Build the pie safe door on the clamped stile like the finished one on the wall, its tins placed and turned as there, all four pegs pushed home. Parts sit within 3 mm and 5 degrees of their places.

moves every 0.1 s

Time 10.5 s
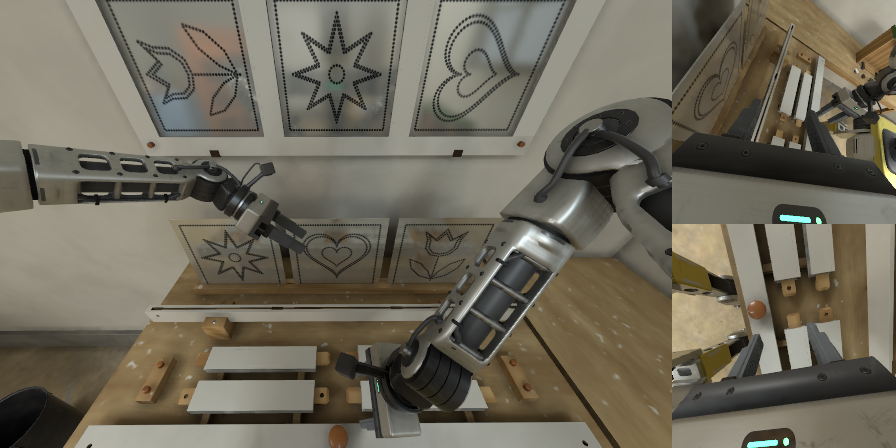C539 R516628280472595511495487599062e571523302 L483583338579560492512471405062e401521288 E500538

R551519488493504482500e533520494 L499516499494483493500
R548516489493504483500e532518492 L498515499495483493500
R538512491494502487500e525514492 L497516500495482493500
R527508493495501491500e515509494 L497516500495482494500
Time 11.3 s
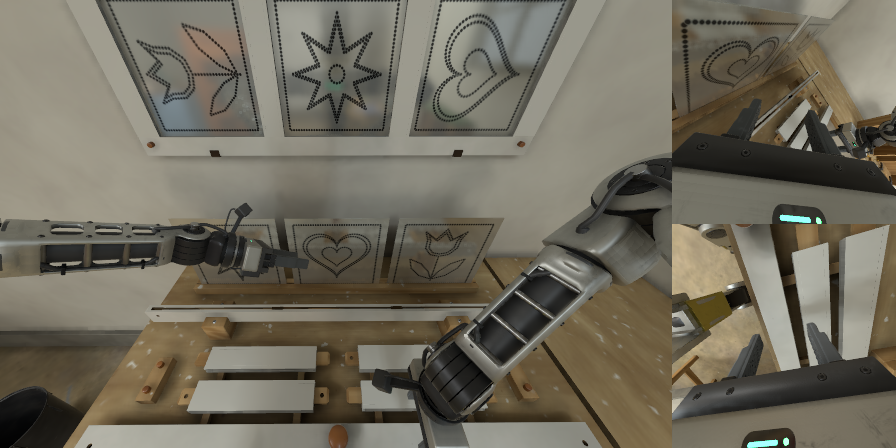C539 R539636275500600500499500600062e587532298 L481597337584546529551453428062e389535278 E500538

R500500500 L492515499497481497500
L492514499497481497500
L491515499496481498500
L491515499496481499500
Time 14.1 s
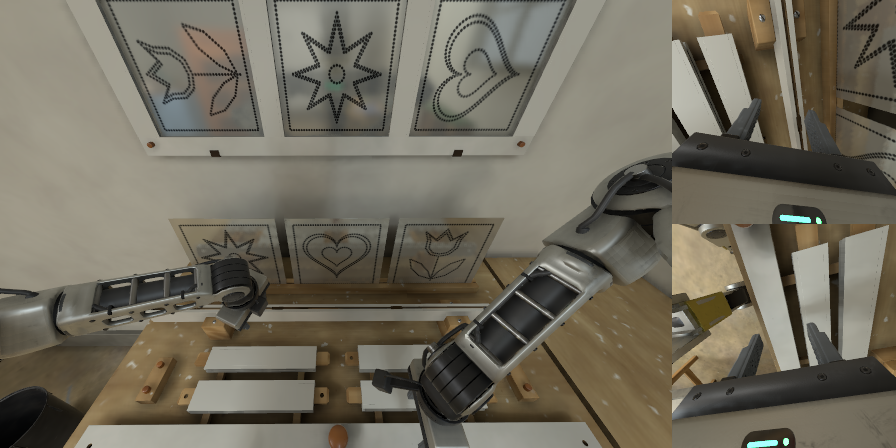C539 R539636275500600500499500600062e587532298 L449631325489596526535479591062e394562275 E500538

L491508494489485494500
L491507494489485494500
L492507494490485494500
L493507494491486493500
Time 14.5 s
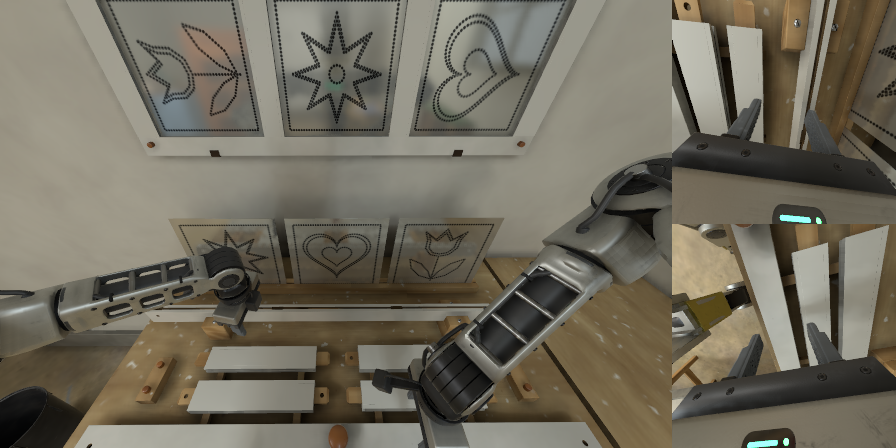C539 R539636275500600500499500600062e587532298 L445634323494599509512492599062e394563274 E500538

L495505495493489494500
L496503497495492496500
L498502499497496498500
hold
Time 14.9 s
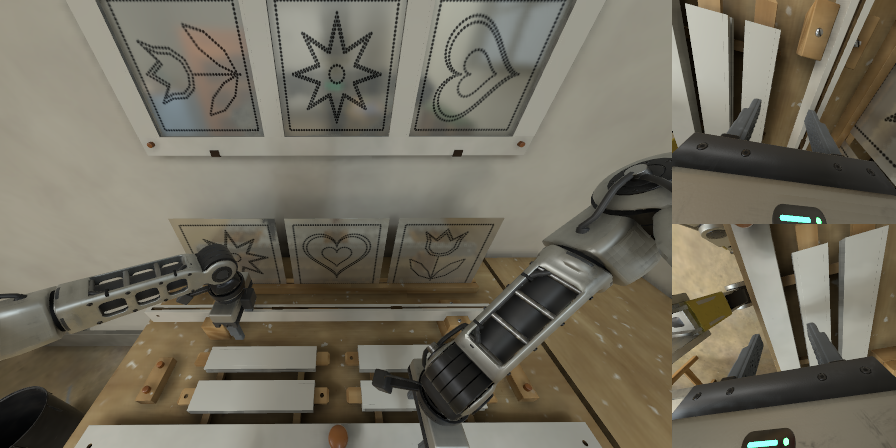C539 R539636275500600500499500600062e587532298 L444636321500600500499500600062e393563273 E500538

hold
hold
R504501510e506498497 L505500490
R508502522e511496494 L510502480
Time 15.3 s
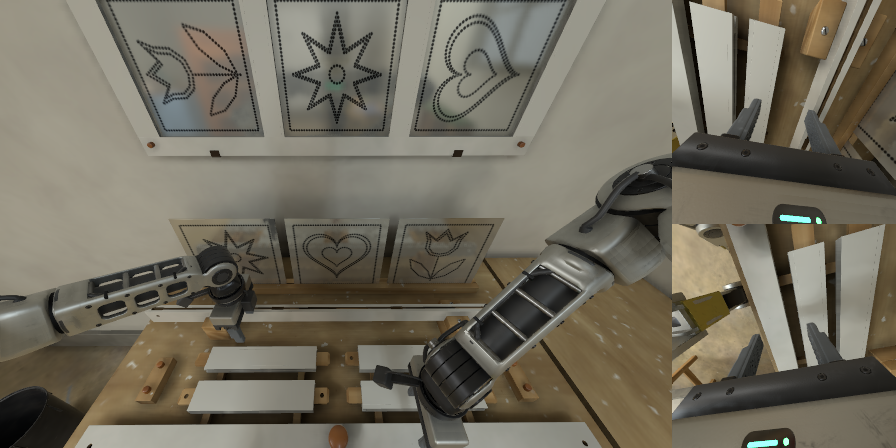C539 R540637278500600500499500600062e588532297 L445636318500600500500500600062e393563273 E500538

R515509532e515498492 L516510471e498504495
R519517536501500499500e516506492 L520520469
R518526526e511516494 L518527479e503507499
R513532511500500500500e505524497 L513531490e511517500
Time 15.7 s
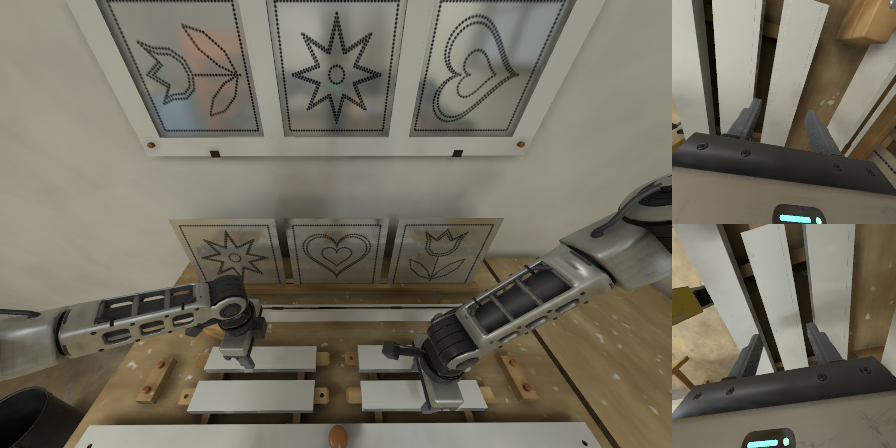C539 R547645289500600500499500600062e593534295 L452645308500600500500500600062e394566272 E500538

R509533503e501525498 L507530499e512518499
R506529501 L505529499e511516499
R503525500 L503524500e509510501
R502521499 L503521500
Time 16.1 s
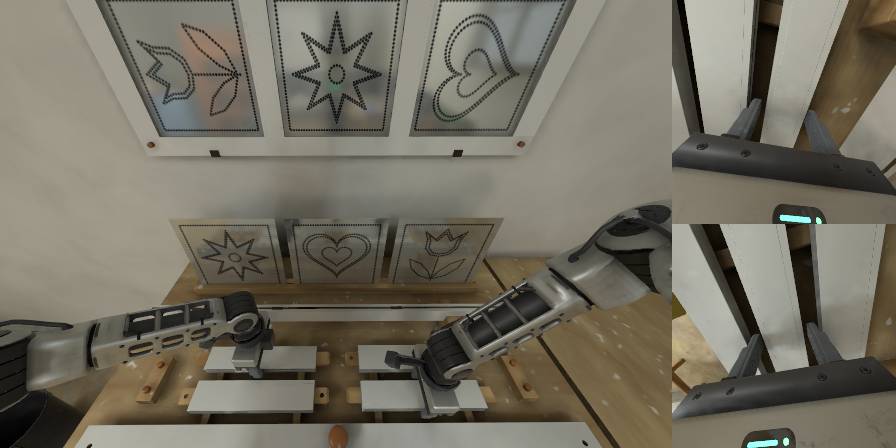C539 R549657290500600500499500600062e593543294 L454657308500600500500500600062e399573272 E500538

R501512500 L502512501
hold
R500500500
R500500500500500500460 L500500500500500500460
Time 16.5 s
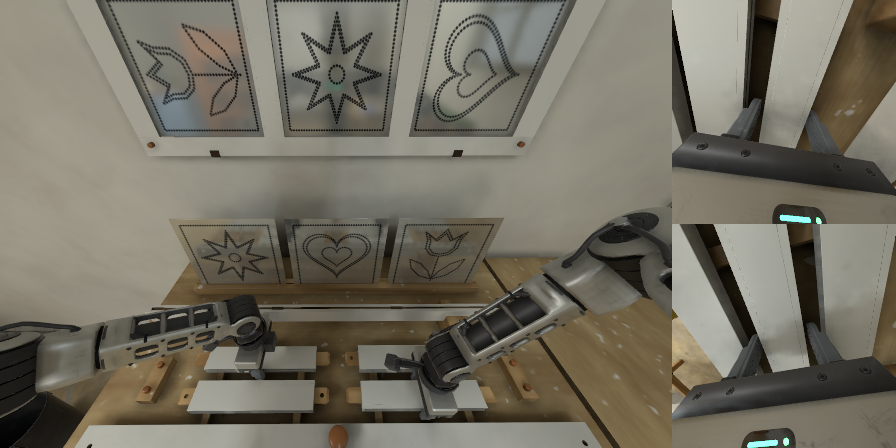C539 R549659290500600500499500600062e592546294 L455659308500600500500500600060e400574272 E500538

R500500500500500500460 L500500500500500500460
R500500500500500500460 L500500500500500500460
R500500500500500500490 L500500500500500500490
R500500500500500500490 L500500500500500500490
R500500500500500500490 L500500500500500500490
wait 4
R500490500 L500489500
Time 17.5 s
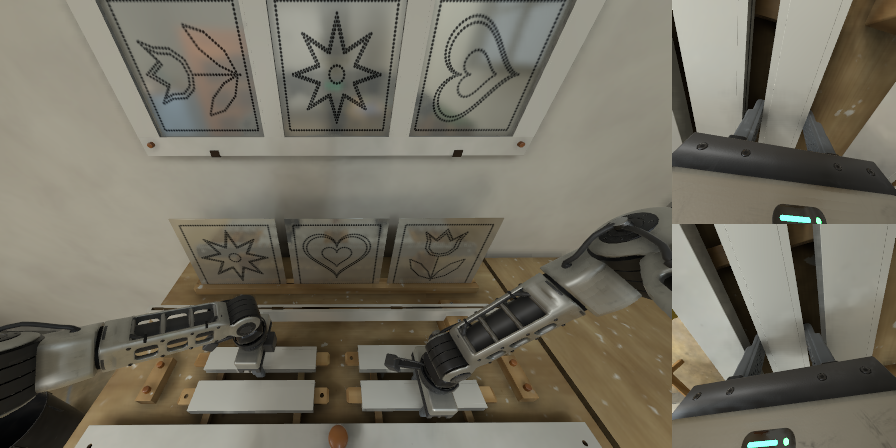C539 R549659290500600500499500600052e592546294 L455659308500600500500500600052e400574272 E500538

R500478500 L500477500
R498465502502502501500 L499464502502502500500
R495458504504504502500 L497458503504504501500
R489464509507508504500 L496465505508508503500
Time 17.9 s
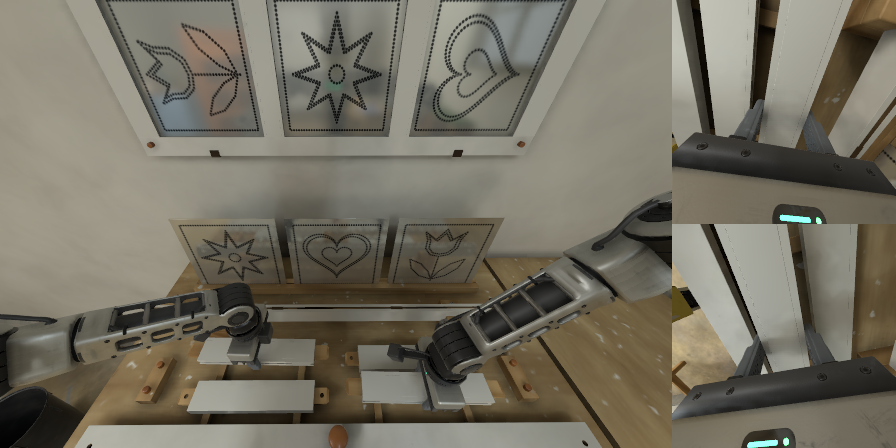C539 R549646291499600503502497600052e596536293 L454645309499600503502497600052e395569271 E500538

R485476512510511505500 L495477507511512504500
R484484514512513507500 L494486509513514505500
R484487514513513508500e513514489 L494488509513514505500
R484488513513512508500e517522485 L495489508513513506500
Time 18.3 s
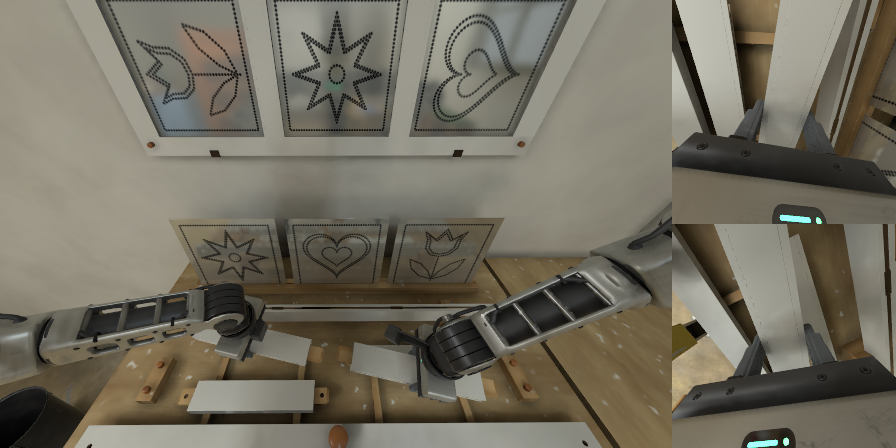C539 R543638295492598518518484597052e602537289 L452638312495598519519483597052e392565270 E500538

R486489514513512508500e515524485 L495489508513512507500
R488489514513512509500 L495489508514512507500
R488488514513511509500 L495489508514513507500
R488487513513511509500 L496488508513512508500
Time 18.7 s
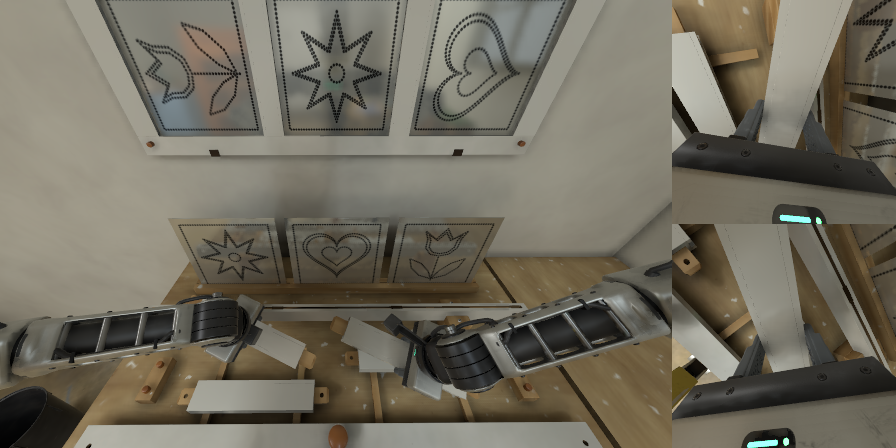C539 R537633301485591538538470588052e607545284 L450633315491592539539467586052e389563268 E500538

R489487513513511510500 L497488507513511508500
R491486513513510510500 L497486507513511509500
R492485514513510510500 L497486506513511509500
R493484513513510510500 L498484507514511510500
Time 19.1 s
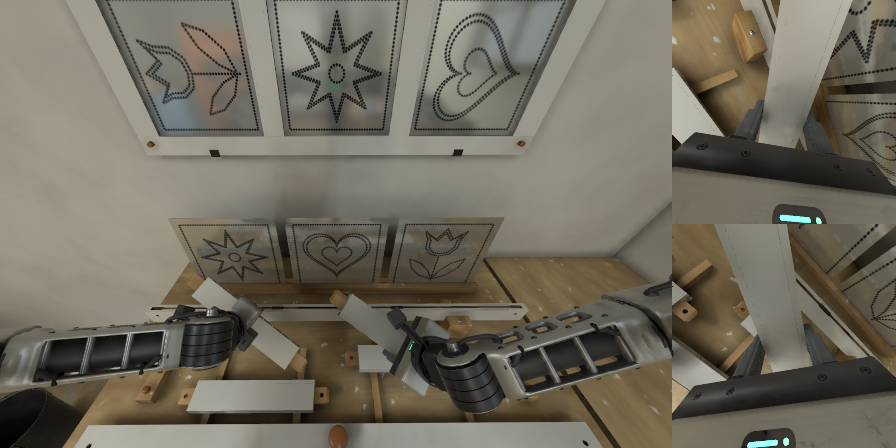C539 R532626308480578559558460571052e608552281 L448627319488579560560458568052e388563267 E500538

R495484513513510510500 L499483506514511510500
R497482513513509511500 L500481506513510510500e500496501
R498480513513509511500 L501480506513510510500
R500479512513509511500 L502478506513510511500
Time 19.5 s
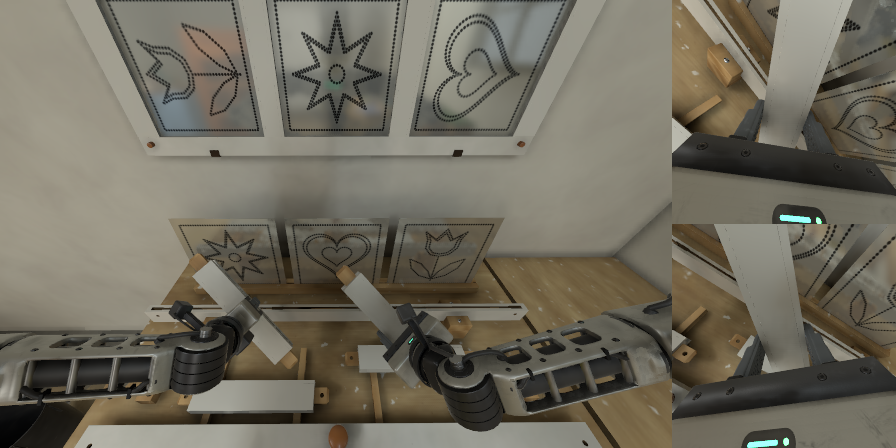C539 R531619314479562575573459554052e608557278 L448620321488564576575456549052e387562266 E500538

R502478513513510512500 L502478505513509511500
R505476513512509512500 L503476505513508512500
R506475513512509512500 L504476505514508512500
R507475512512509512500 L505475505513508512500
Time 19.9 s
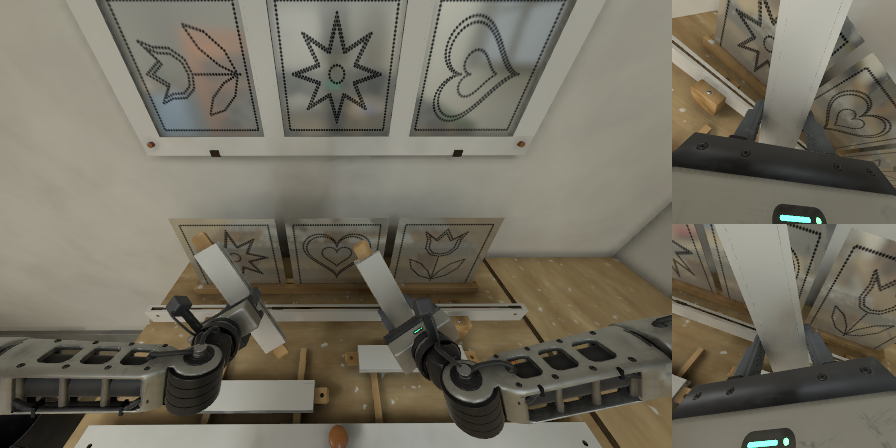C539 R532610318480546587585464539052e610559275 L449611323489549587586462533052e388561267 E500538

R509474513512509513500 L505475505513508512500
R511474514512509513500 L507474505513508513500
R511475514512509513500 L508475506513507513500
R512478515511508513500 L509477508513507513500
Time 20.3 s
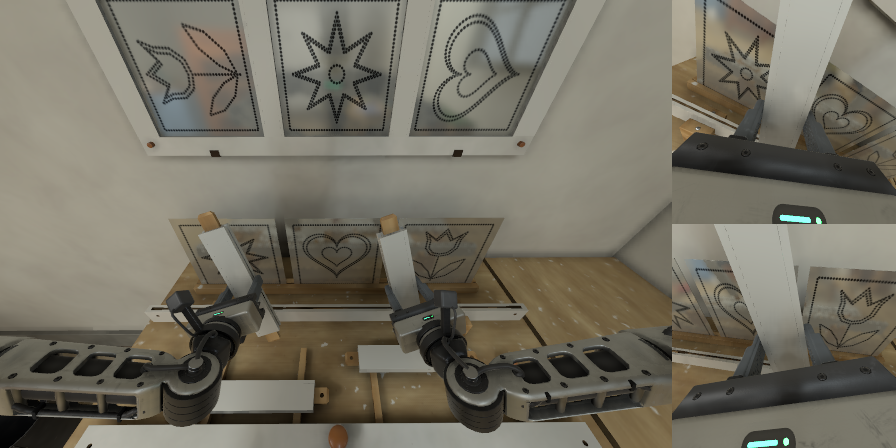C539 R536598325486524596596478519052e612560272 L452599326493527596596476514052e388561268 E500538

R512481517511508512500 L511481510513506513500e507499511
R511487520512508512500 L514486514514506513500e512501515
R509494520512508511500 L516492518513505512500
R506500518509507509500e490508507 L516498518510503510500
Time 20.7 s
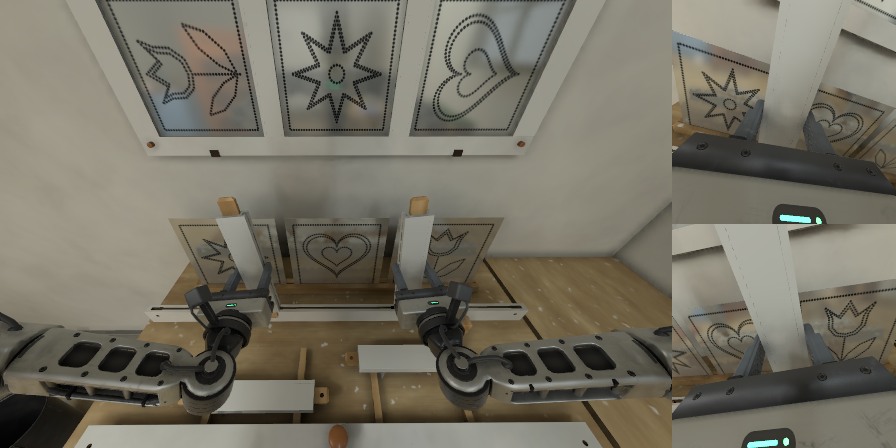C539 R541593333495506600600494505052e611563272 L458593332498506600600494502052e392561273 E500538

R503503514506504507500 L513503515507502507500
R502503508503502504500 L507503508
hold
L501500500500500500500
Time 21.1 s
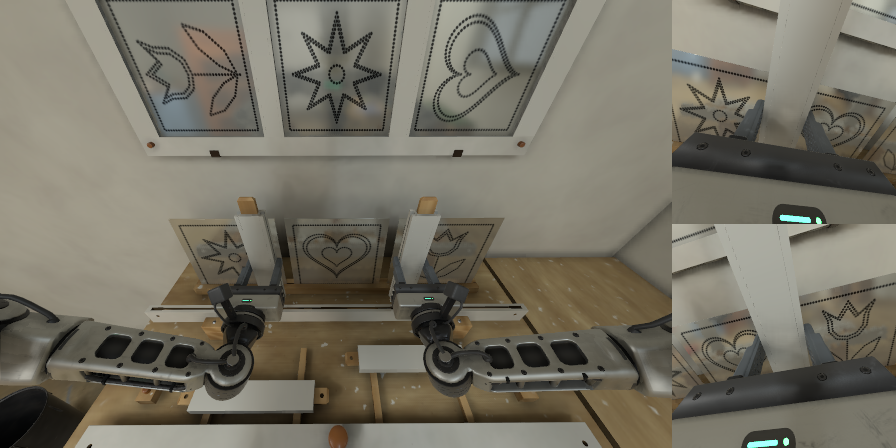C539 R542594337499500600600500501052e608565273 L461594336500500600600500500052e396563277 E500538

L500500500
R500500500
R500504499 L499504500
R499508499 L499508500
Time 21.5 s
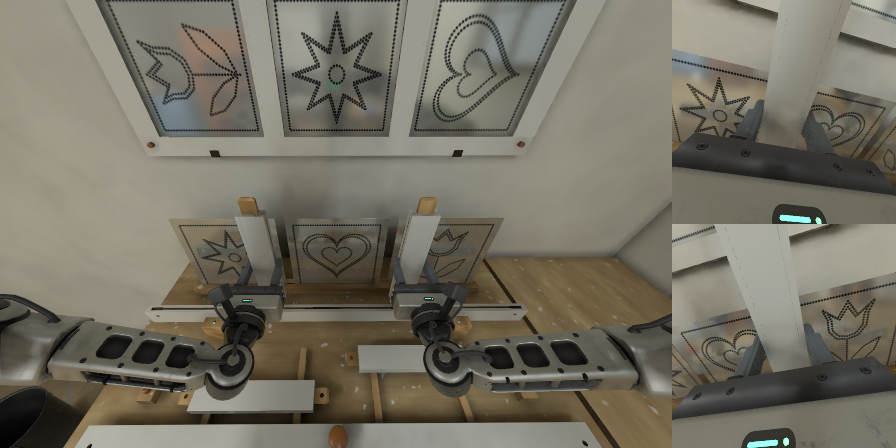C539 R542595337499500600600500501052e608565273 L461595336499500600600500501052e396564277 E500538

R499511499 L500511500
R500511500 L500512500
R500514500 L500514500
R500516500 L501517499500500500500
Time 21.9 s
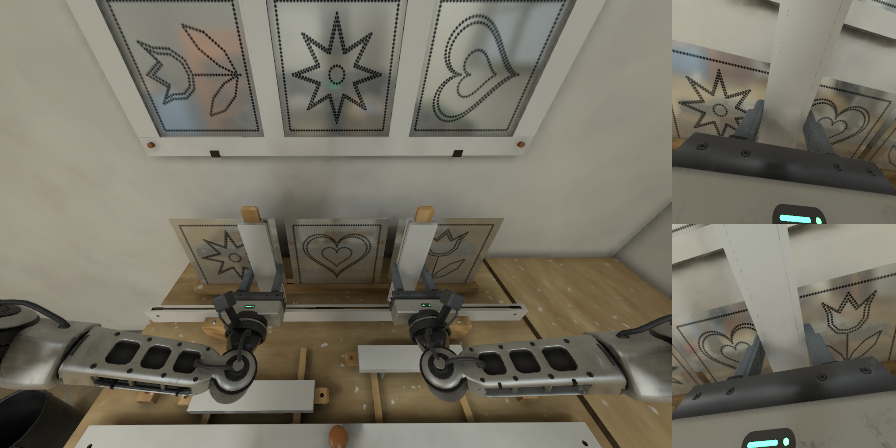C539 R542600337499500600600500501052e606568273 L461600336499500600600500501052e398566276 E500538

R500516500 L500516500
R500515499 L500515500
R500509499 L500509500
R500503500500500499500
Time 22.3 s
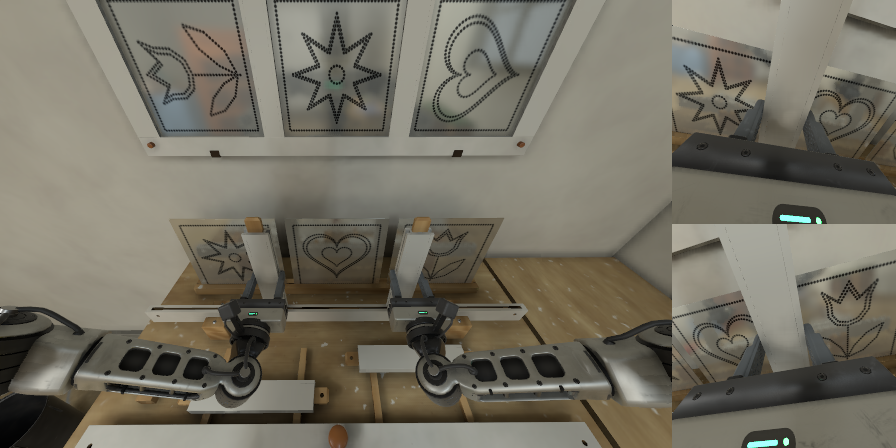C539 R542605337499500600600500501052e605570273 L461605336499499600600500501052e400569276 E500538

hold
hold
R501502500499500500517 L500502500499500500517
R501501500 L500501500
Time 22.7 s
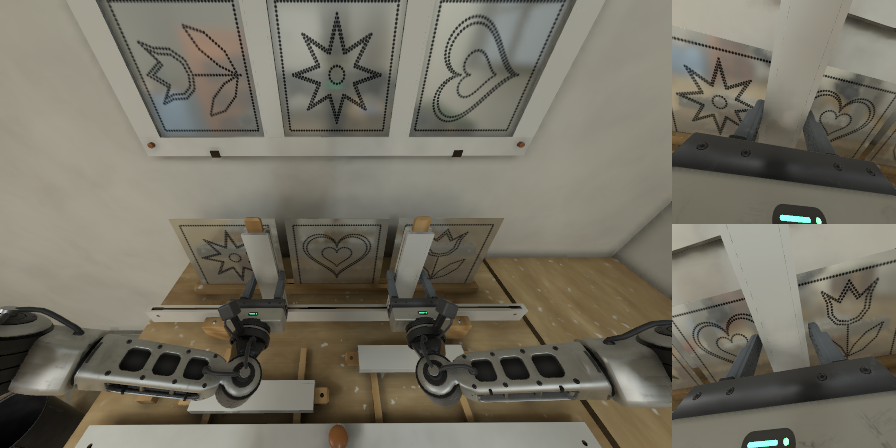C539 R542605337499500600600500501066e605570273 L461605336499499600600500501052e400569276 E500538

R500499500
R500498500
L500499500
L500499500
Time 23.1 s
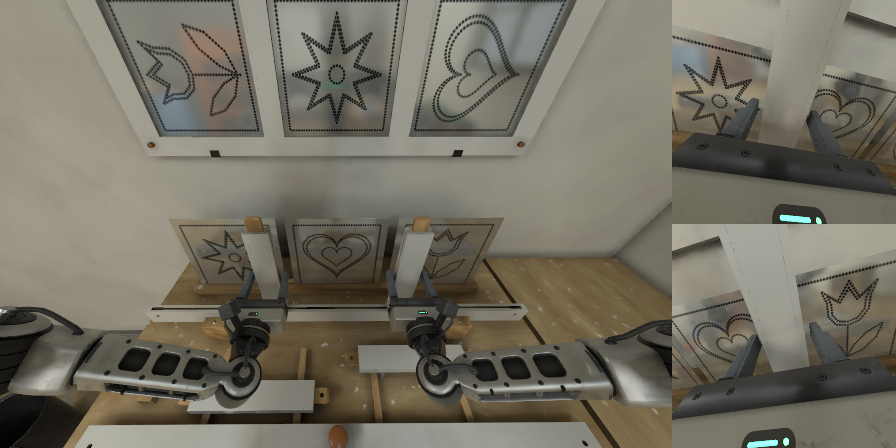C539 R542605337499501600600500501069e605570273 L461605336499500600600500501069e400569276 E500538

hold
hold
hold
hold
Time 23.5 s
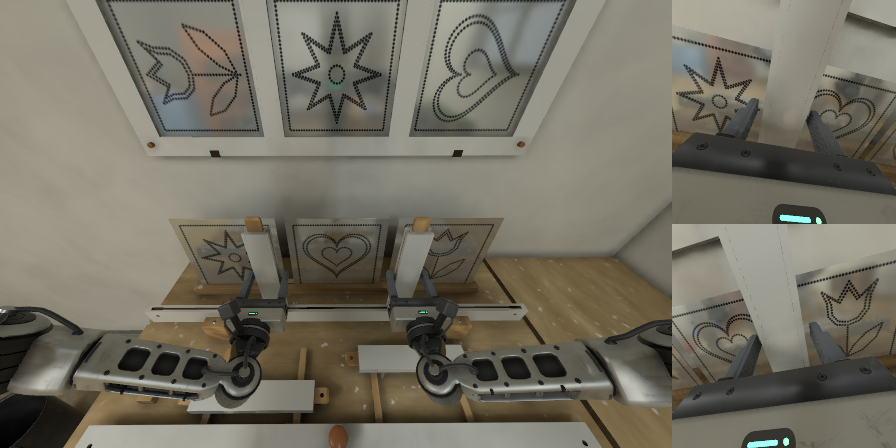C539 R542605337499500600600500501069e605570273 L461605336499500600600500501069e400569276 E500538

hold
hold
hold
hold
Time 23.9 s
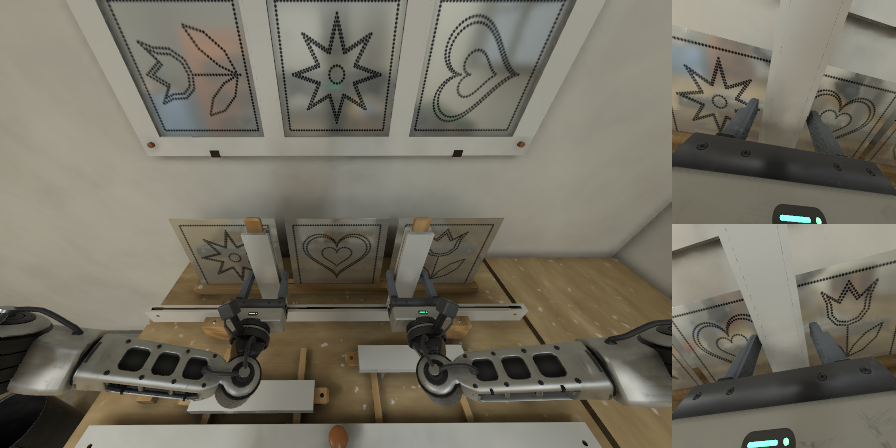C539 R542605337499500600600500501069e605570273 L461605336499500600600500501069e400569276 E500538

hold
hold
hold
hold
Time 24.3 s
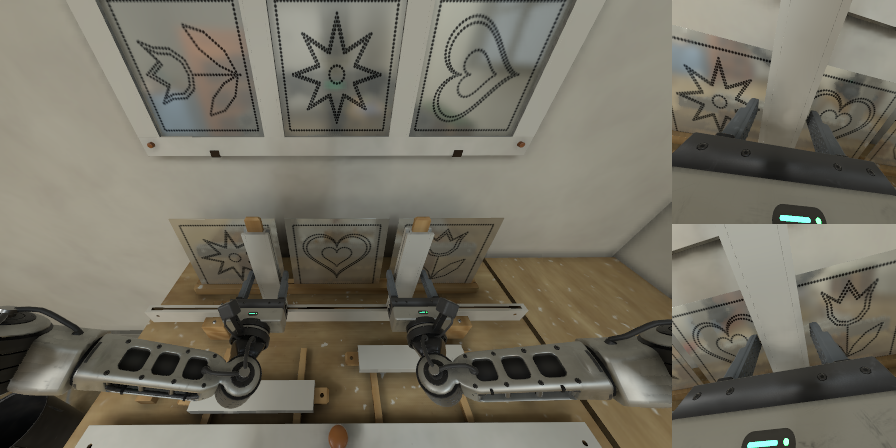C539 R542605337499500600600500501069e605570273 L461605336499500600600500501069e400569276 E500538

hold
R500500490 L500500490
R501501479e503502496 L500501478e498503496
R503503467499501502500e505504492 L498503466498499498500e497505493
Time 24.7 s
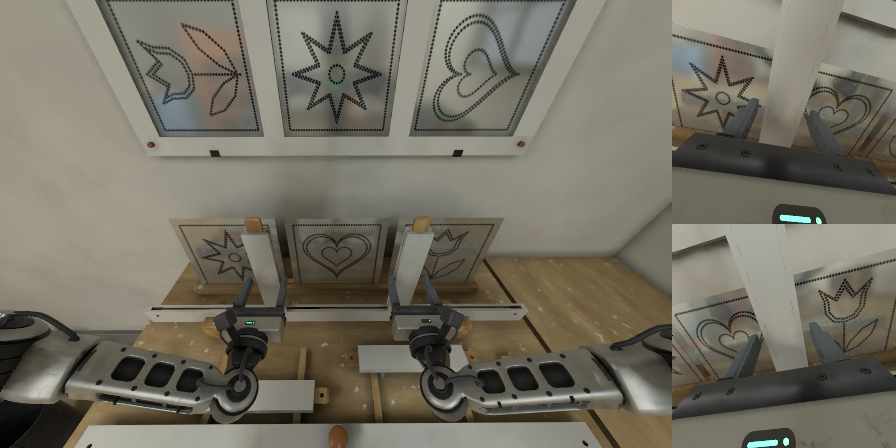C539 R542605331499501600600500501069e606570272 L461605330499500600600500501069e399569275 E500538

R505505463496502504500 L495504463496498496500
R510511473492505507500 L491509474492496493500
R514515488489507510500 L488513489489494490500
R514517498488508512500 L487515499487492488500
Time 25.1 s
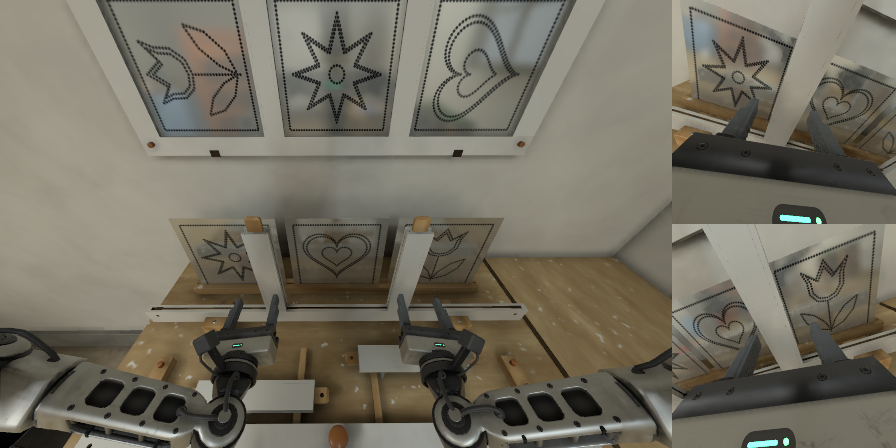C539 R547610321506514599599512492069e609572267 L457610321493514599599489508069e396571271 E500538

R514517500487508512497 L487515501486492488497
R512516500487508512500 L489515501486492488500
R511516500487509512500 L490515500487492489500
R510515500487509511500 L491514498487491489500
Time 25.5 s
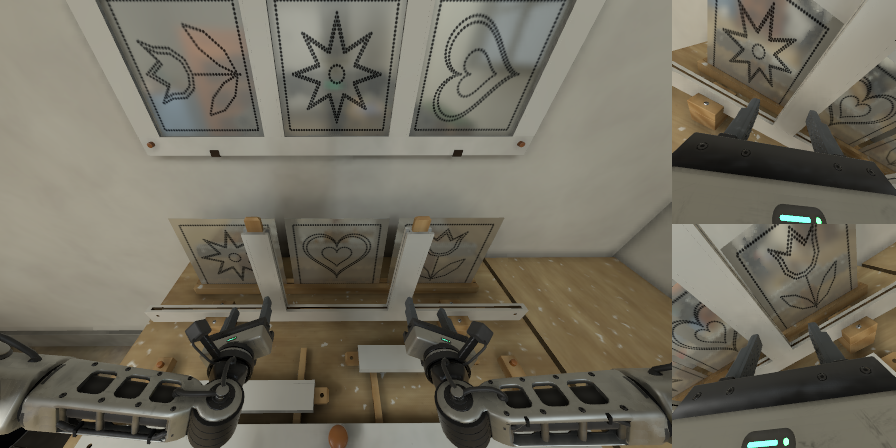C539 R551616321513531594595524479066e611571265 L453615321486532594595476522066e394570268 E500538

R510514498487509511500 L491513495487491489500
R509513497487509511500 L493513493487491489500
R507513496487510511500 L494513491487490489500
R506512495488510511500 L495512489487490488500
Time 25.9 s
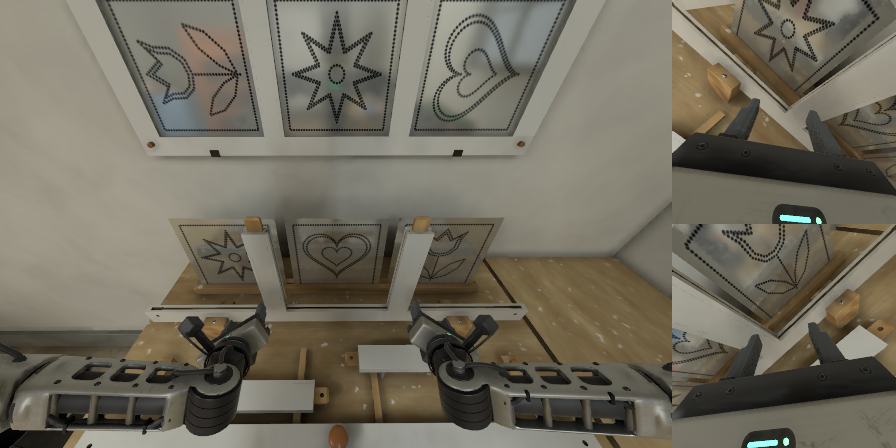C539 R555622320519551584586533461066e612570264 L450621318481552583586467540066e392569267 E500538

R505512494488510511500 L496512486488490489500
R504511493488511511500e502495502 L497511485488489489500
R503510492488511511500 L498511484488489489500
R503509493488511510500 L498510484488489490500
